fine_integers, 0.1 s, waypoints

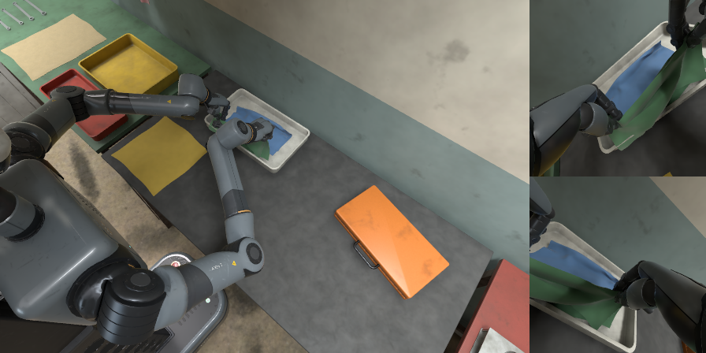R 654 4 98, 13 0 -99, 99 1 13, 0, tips 14 54 121, 25 63 126, 6 70 122, -14 43 56. L 626 188 78, -17 -1 -99, -99 -1 17, 0, tips 9 -53 120, 24 -52 125, 6 -71 122, -14 -43 56. Base. Camera 194 -430 977, 36 32 -88, 67 -74 0
65428,435,9798,21404,21605,1362,0,1415,5441,12062,2491,6283,12567,560,7008,12245,-1354,4258,5617,62604,18762,7801,21385,-21229,-1733,0,918,-5264,11971,2393,-5238,12546,560,-7059,12179,-1355,-4273,5633,0,0,0

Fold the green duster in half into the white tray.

66328,490,9585,21400,21589,1395,0,2112,7655,10852,2298,4243,11830,560,6556,12062,-1343,4262,5609,63588,18772,7473,21398,-21247,-1704,0,2149,-7545,10683,2209,-3023,11502,560,-6971,12145,-1328,-4165,5723,8,0,5
